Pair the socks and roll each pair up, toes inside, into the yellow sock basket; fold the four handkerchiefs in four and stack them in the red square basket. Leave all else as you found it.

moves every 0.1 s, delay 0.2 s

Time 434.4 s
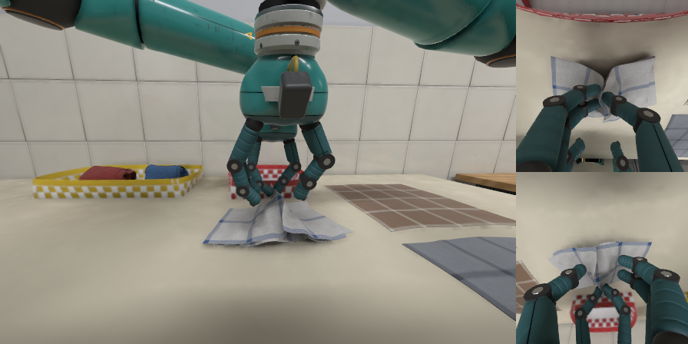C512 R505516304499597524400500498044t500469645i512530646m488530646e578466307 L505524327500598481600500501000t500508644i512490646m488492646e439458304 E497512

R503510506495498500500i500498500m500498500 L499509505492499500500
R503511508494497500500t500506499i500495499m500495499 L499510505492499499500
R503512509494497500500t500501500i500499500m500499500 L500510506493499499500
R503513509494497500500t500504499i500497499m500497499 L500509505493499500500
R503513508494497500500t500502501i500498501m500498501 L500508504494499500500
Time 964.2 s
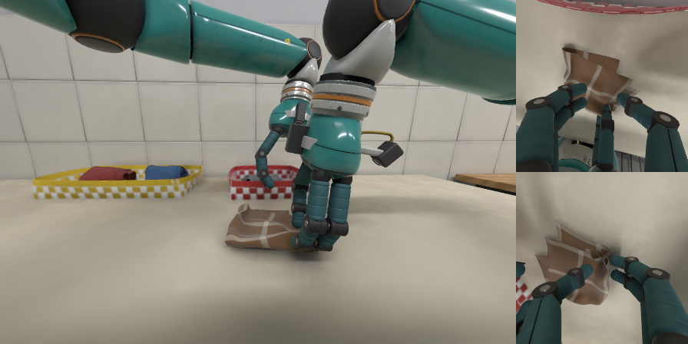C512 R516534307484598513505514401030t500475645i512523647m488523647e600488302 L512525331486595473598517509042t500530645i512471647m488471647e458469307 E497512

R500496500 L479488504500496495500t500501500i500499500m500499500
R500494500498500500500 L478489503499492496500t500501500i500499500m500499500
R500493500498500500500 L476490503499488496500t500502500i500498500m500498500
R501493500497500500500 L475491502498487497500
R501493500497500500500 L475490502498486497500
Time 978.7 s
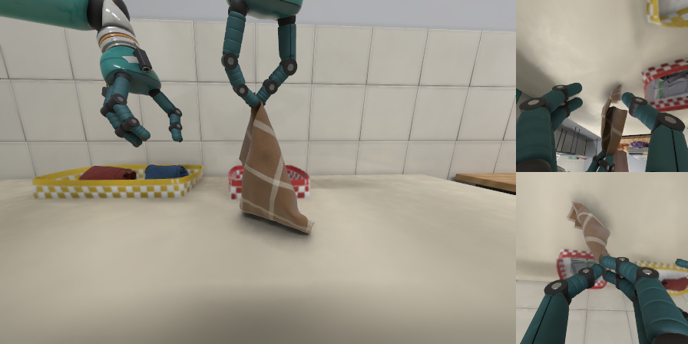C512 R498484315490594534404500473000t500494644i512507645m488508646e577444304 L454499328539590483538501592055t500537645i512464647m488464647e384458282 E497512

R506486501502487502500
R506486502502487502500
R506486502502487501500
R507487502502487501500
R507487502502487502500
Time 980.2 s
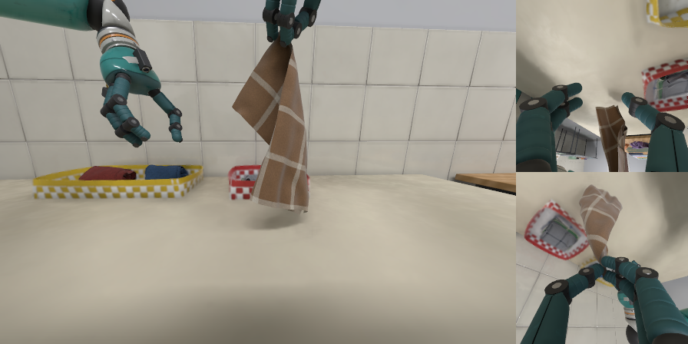C512 R510468322460588524448500415000t500494644i512507646m488508646e600451300 L456504332539590483538501592055t500537645i512464647m488464647e387463286 E497512

R506496504500487500500
R505496504500487500500t500502499
R505496505500487500500
R505496505500487500500
R505496505500487500500
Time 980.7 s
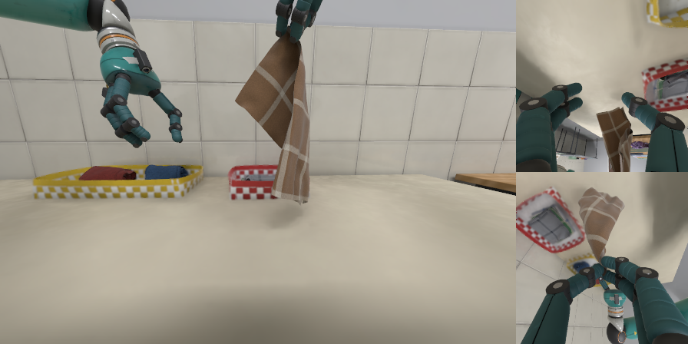C512 R513466324455588514471500404000t500494644i512507646m488508646e601454300 L456504332539590483538501592055t500537645i512464647m488464647e387463286 E497512

R505496504500487500500
R505496505500487500500
R505497505500487499500
R504497504500490499500
R502498501500495500500
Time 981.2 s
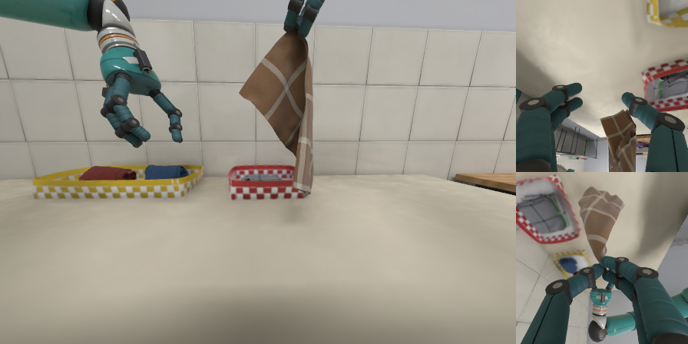C512 R516463327453588502495500400000t500494644i512507646m488507646e600456301 L456504332539590483538501592055t500537645i512464647m488464647e387463286 E497512

hold
R500500500
hold
hold
hold
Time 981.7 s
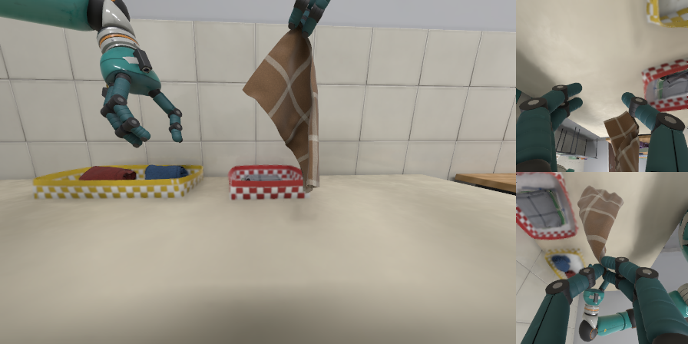C512 R517462327453588498504500400000t500494644i512507646m488507646e598456302 L456504332539590483538501592055t500537645i512464647m488464647e387463286 E497512

hold
hold
hold
hold
hold
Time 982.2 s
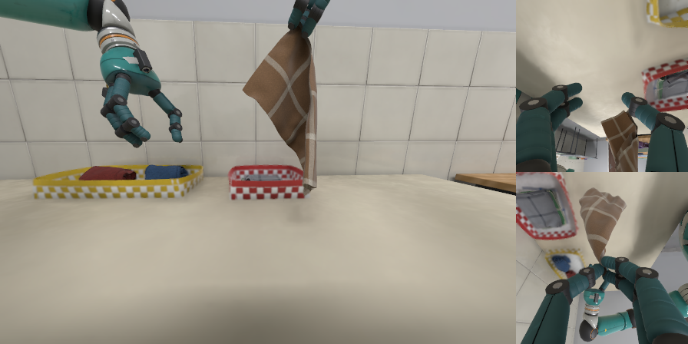C512 R517462327453588498504500400000t500494644i512507646m488507646e598456302 L456504332539590483538501592055t500537645i512464647m488464647e387463286 E497512

hold
hold
hold
hold
hold
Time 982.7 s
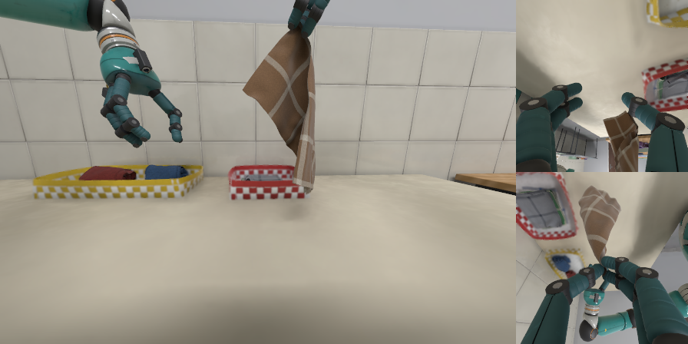C512 R517462327453588498504500400000t500494644i512507646m488507646e598456302 L456504332539590483538501592055t500537645i512464647m488464647e387463286 E497512

hold
hold
hold
hold
hold
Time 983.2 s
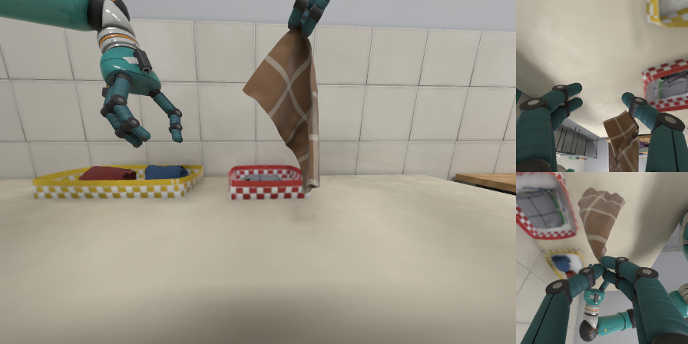C512 R517462327453588498504500400000t500494644i512507646m488507646e598456302 L456504332539590483538501592055t500537645i512464647m488464647e387463286 E497512

L503495498499497495500
L506491497498493491500t500499500i500501500m500501500
L508489496497491489500
L508489496497492488500
L508489496497492488500t500496500i500503500m500503500
L508489496497492488500t500499500i500501500m500501500
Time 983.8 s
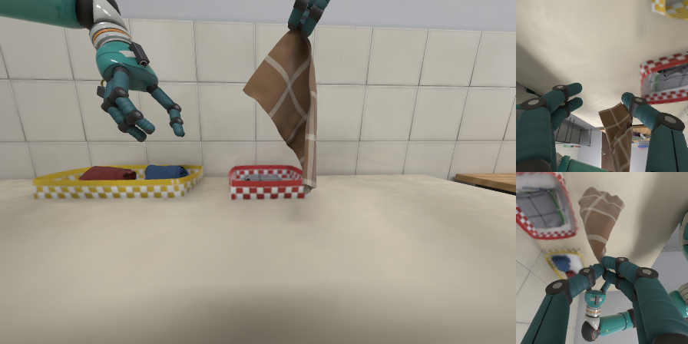C512 R517462327453588498504500400000t500494644i512507646m488507646e598456302 L459501331550585484530500595055t500536645i512465647m488465647e384463283 E497512

L508489496497492488500t500496500i500503500m500503500
L508489495497492488500t500499500i500501500m500501500
L508489496497492488500t500501500
L508490496497492489500t500501500
L510490497498493489500
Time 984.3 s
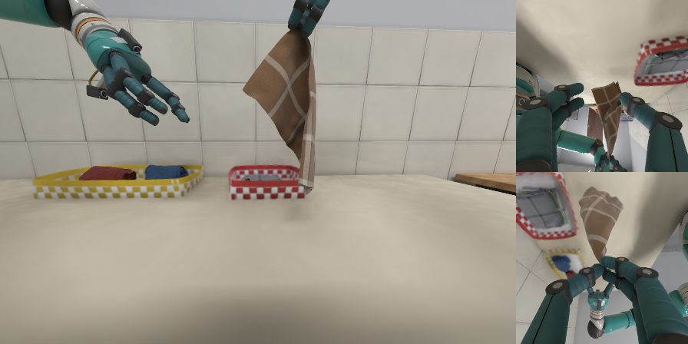C512 R517462327453588498504500400000t500494644i512507646m488507646e598456302 L464494329569571489516500599049t500533645i512467647m488467647e379465277 E497512

L511491497500496489500t500499500i500501500m500501500
L511491498500497489500
L512491498500497490500
L512491498500497490500
L512491498500497489500
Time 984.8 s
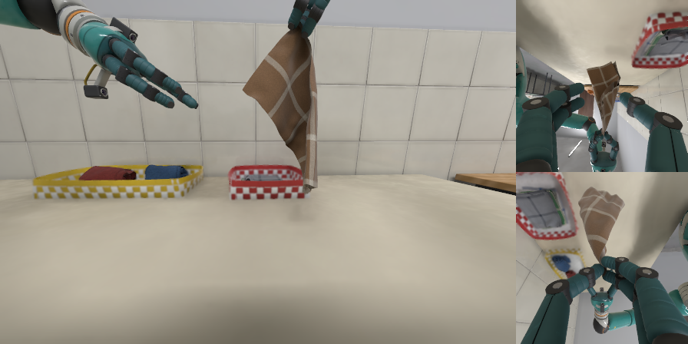C512 R517462327453588498504500400000t500494644i512507646m488507646e598456302 L469489328583556496505500600049t500534645i512468647m488468647e375467273 E497512

L512491498500497489500t500499500i500501500m500501500
L512491498500497490500
L512493498499497490500
L512494499499497490500e499507499
L512497499500498493500e500503500
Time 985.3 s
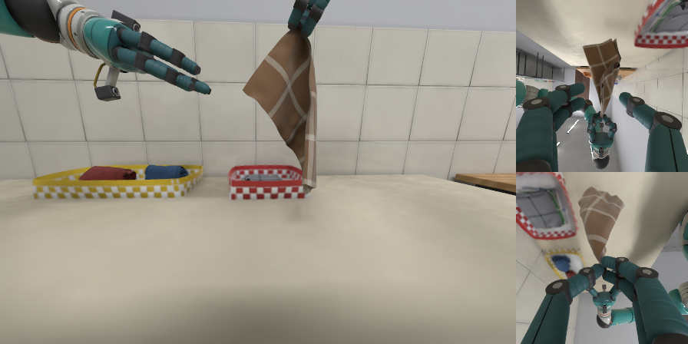C512 R517462327453588498504500400000t500494644i512507646m488507646e598456302 L476484327592539501499500600048t500533645i512468647m488468647e374470271 E497512

L513498499e503501505
Re501498499 L513500500
L513502500
L513501500
L512504500
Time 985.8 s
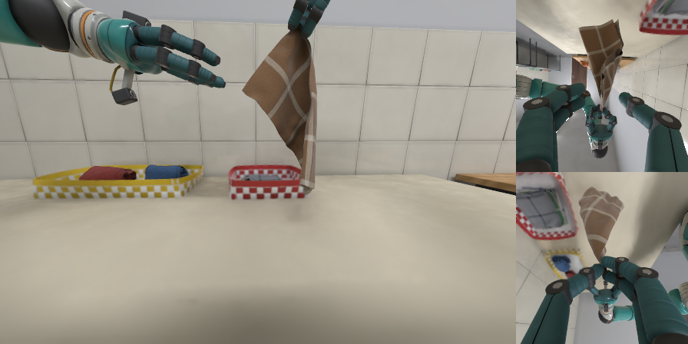C512 R517463328453588498504500400000t500494644i512507646m488507646e599456302 L483482326595530503497501600047t500533645i512469647m488469647e375472273 E497512

L507501500
R500500500
L500500500
hold
hold
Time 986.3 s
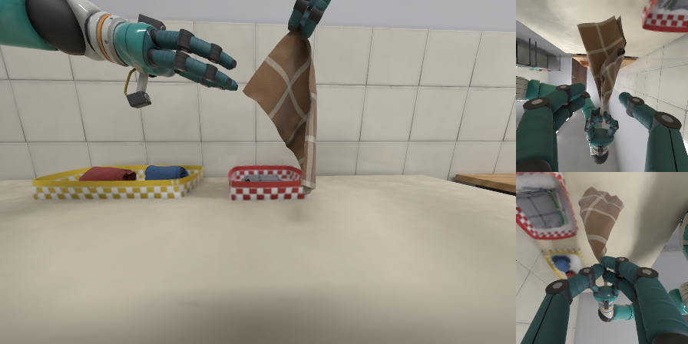C512 R517463327453588498504500400000t500494644i512507646m488507646e599456302 L488483326595530503497500600047t500533645i512469647m488469647e377473275 E497512

hold
L503501500t500498500i500502500m500502500
L507502501t500494499i500505499m500505499
L510503501t500499500i500501500m500501500
L510503501t500495499i500504499m500504499
L511504500t500498500i500502500m500502500
L512504500t500497500
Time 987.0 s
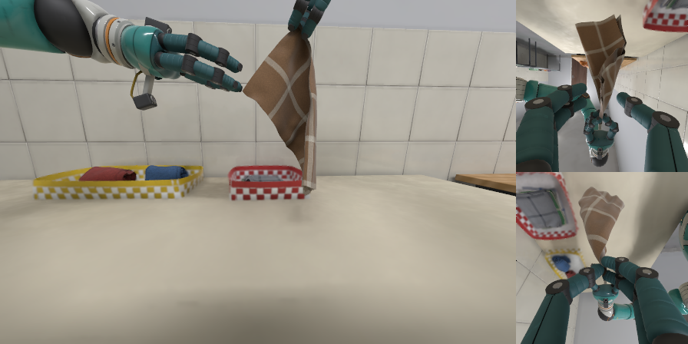C512 R517463327453588498504500400000t500494644i512507646m488507646e599456302 L490484327595530503497500600041t500529645i512471646m488471646e378474277 E497512

L512504501i500502501m500502501
L511503501t500498500i500501500m500501500
L510503501t500494499i500505499m500505499
L507502501t500499500i500501500m500501500
L504501501t500496499i500504499m500504499
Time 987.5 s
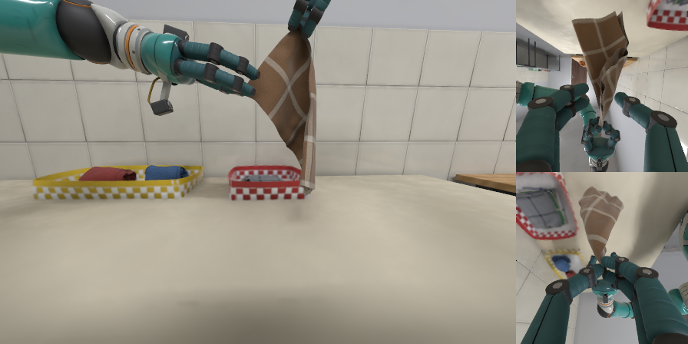C512 R517463327453588498504500400000t500494644i512507646m488507646e599456302 L496486327595530503497500600035t500526645i512474647m488474647e381474281 E497512

Lt500501501i500501501m500501501
Lt500497500i500502500m500502500
Lt500499501i500501501m500501501
Lt500499500i500501500m500501500
Lt500495499i500505499m500505499
Lt500499500i500501500m500501500
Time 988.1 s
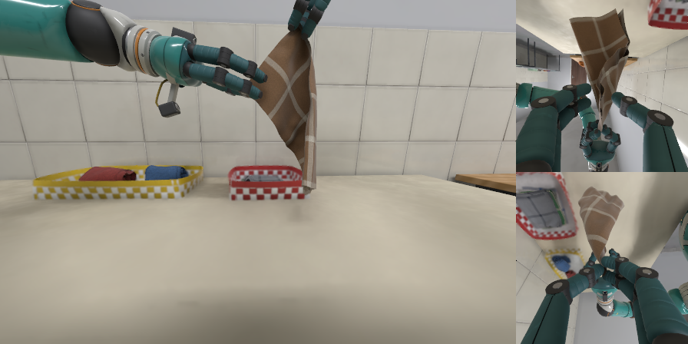C512 R517463327453588498504500400000t500494644i512507646m488507646e599456302 L499486327595530503497500600027t500522645i512478647m488478647e383475282 E497512

Lt500494499i500504499m500504499
Lt500500501i500501500m500501500
Lt500499501i500503501m500503501
Lt500499500i500501500m500501500
Lt500500501i500502500m500502500
Li500501500m500501500
Lt500498500i500503500m500503500
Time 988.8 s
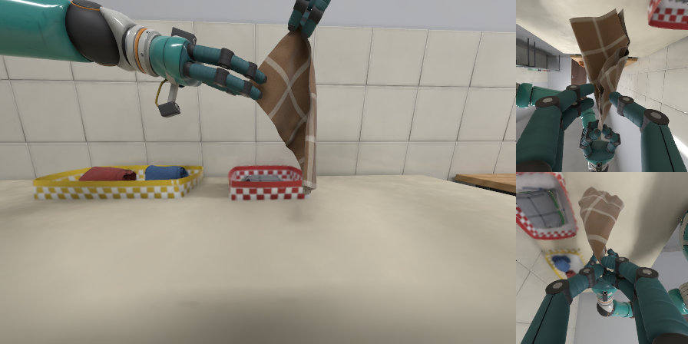C512 R517463327453588498504500400000t500494644i512507646m488507646e599456302 L498486327595530503497500600018t500518645i512482646m488482646e383475282 E497512

Lt500497499i500501500m500501500
Lt500492498i500505499m500505499
Lt500498500i500501500m500501500
Lt500495498i500504499m500504499
Lt500500501i500501500m500501500
Li500502501m500502501
Lt500499500i500501500m500501500
Lt500493497i500505498m500505498
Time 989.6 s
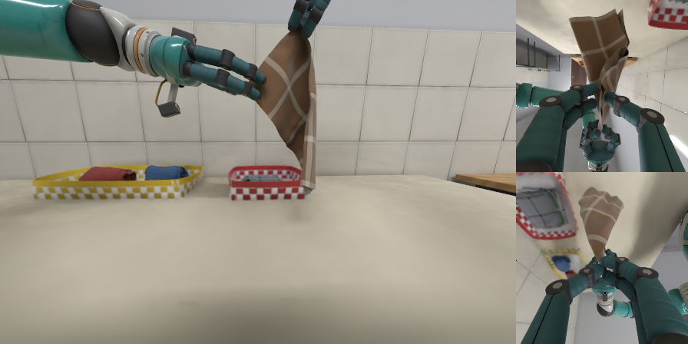C512 R517463327453588498504500400000t500494644i512507646m488507646e599456302 L498486327595530503497500600009t500512645i512487646m488487646e383475282 E497512

Lt500488495i500509497m500509497
Li500508497m500508497
Lt500493497
Li500505498m500506498
hold
hold
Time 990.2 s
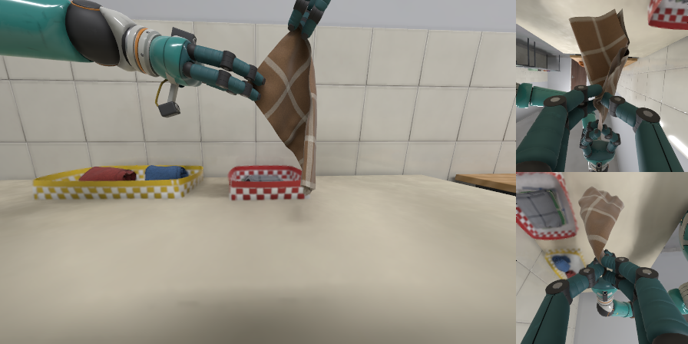C512 R517463327453588498504500400000t500494644i512507646m488507646e599456302 L498486327595530503497500600000t500505642i512492644m488492645e383475282 E497512

hold
Lt500494498
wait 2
R501500501500501501500 L498496500500501505500t500493497i500506498m500506498
R503499503500502503500 L496491501500501510500
R504499503500501503500 L496489502500500512500
R504499503500500503500 L497490501500500512500m500507497
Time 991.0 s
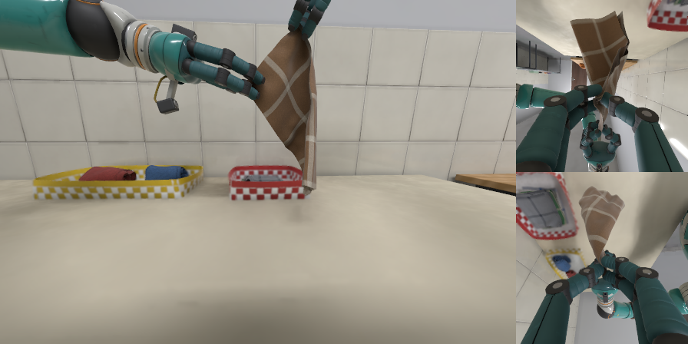C512 R517463328452588498503500400000t500494644i512507646m488507646e599456302 L498485327594534502497500600000t500505643i512492645m488492645e383473283 E497512

R503500503500500503500 L496489502500499512500
R503500503500499504500 L496488502500499512500i500507498
R502500502500499504500 L497489502500499512500
R502500503500499503500 L498489502499499512500
R502500503500499503500 L498489502499499512500
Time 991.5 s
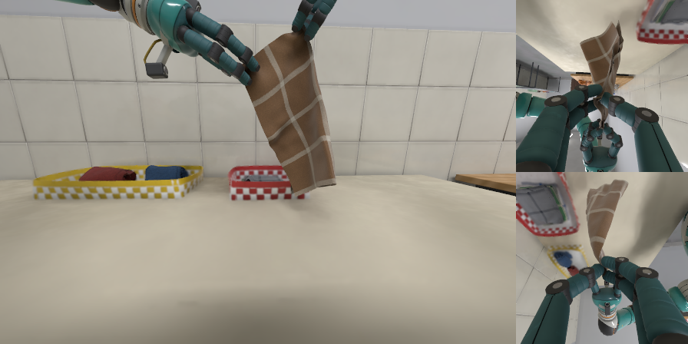C512 R519462329446584498504500400000t500494644i512507646m488507646e602458301 L496480328584554503496500600000t500505643i512493645m488492645e386460284 E497512

R502500503500499503500 L498490501500500512500
R501501503499500503500 L498490502500500511500
R501501503499500503500 L498490503500500511500
R501501503500500502500 L499491502499500511500
R502501503500500502500 L499491502499500511500
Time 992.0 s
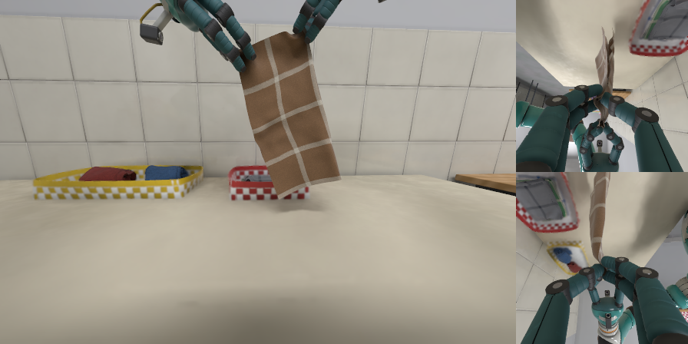C512 R520463331442581497505499400000t500494644i512507646m488507646e603460300 L494475330571570503495500600000t500505643i512493645m488492645e392450287 E497512

R501502503500500502500 L499492503500500511500
R501502503500500503500 L500492503500500511500
R501502503 L500491503500500511500
R501501503500500502500 L500491502500500511500
R500501503500500503500 L500492502500500511500
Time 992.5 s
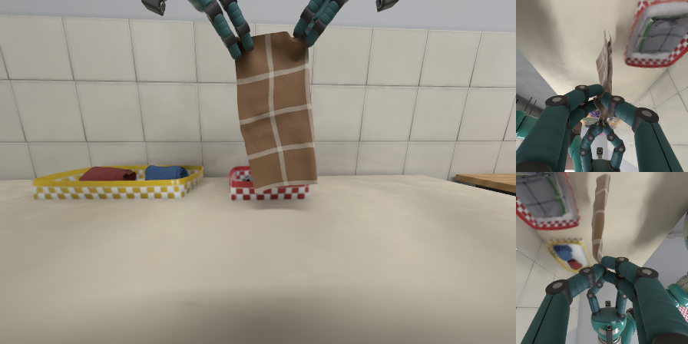C512 R520463332438579497505500400000t500494644i512507646m488507646e605462299 L493470331556583502496500600000t500505643i512493645m488492645e400442290 E497512

R499502502 L500492503500500510500
R500501501500500501500 L500495502500500506500
hold
L499500500500499501500
hold
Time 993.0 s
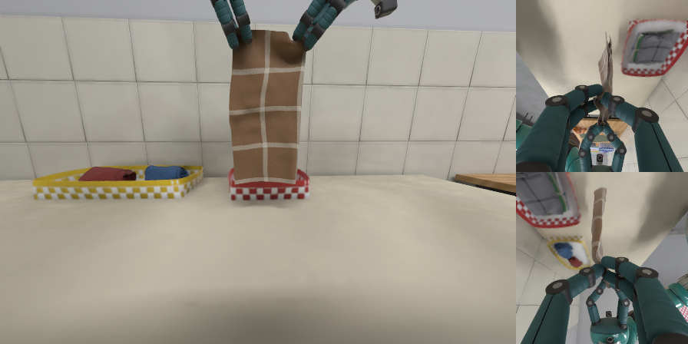C512 R520464334436577497505500400000t500494644i512507646m488507646e605464299 L493467332542591502496500600000t500505643i512493645m488492645e409436292 E497512

L501500500500500500500
hold
L500500500
hold
hold
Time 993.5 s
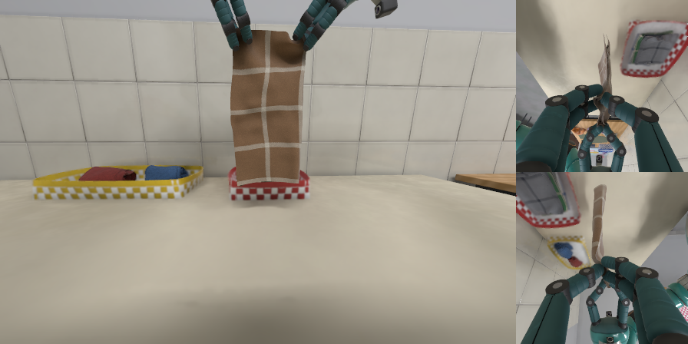C512 R520464334436577497505500400000t500494644i512507646m488507646e605464299 L493467332542591502495500600000t500505643i512493645m488492645e409436292 E497512

hold
hold
hold
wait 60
R501505504 L501503504
R502509508 L502507508
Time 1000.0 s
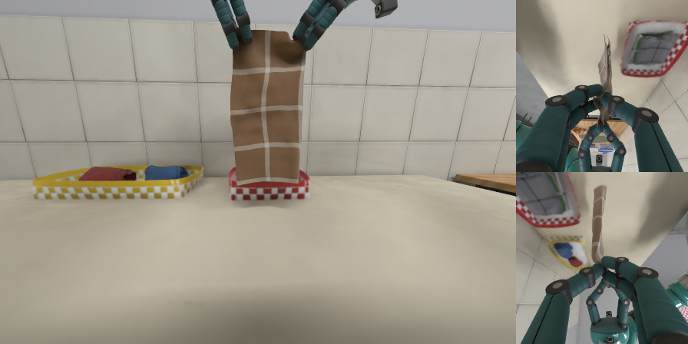C512 R520464333436577497505500400000t500494644i512507646m488507646e605464299 L493467332542591502495500600000t500505643i512493645m488492645e409436292 E497512

R502511510 L502510510
R502511509 L502509509
R502511509 L502509509
R502510509 L502509509
R502510509 L502509510
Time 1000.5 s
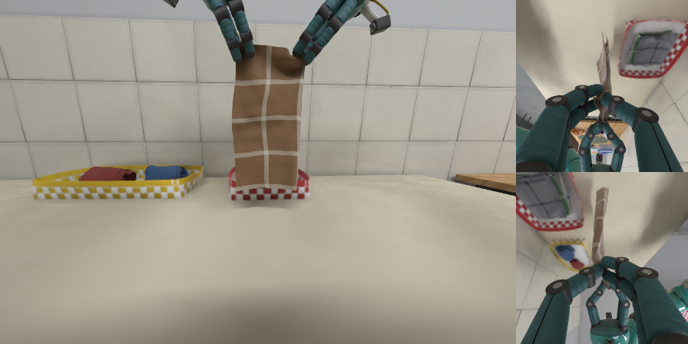C512 R521469338436577497505500400000t500494644i512507646m488507646e605466300 L494471336542591502495500600000t500505643i512493645m488492645e411437294 E497512

R502510509 L502508510
R502509510 L501507510
R502507510 L501506510
R501506511e497499502 L501506511
R500505512 L500504511
